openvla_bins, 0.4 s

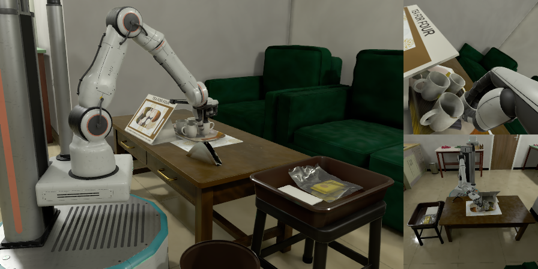R 2 -48 1751, 8 79 61, 20 -61 77, 4, tips 21 53 176, 33 79 178, 9 77 178, -14 61 79, -31 60 72. Base. Camera 490, 1 -96 -27

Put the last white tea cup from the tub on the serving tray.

128 128 128 128 128 128 19 128 119 130 128 132 129 128 134 130 128 128 128 128 128 128 128 128 128
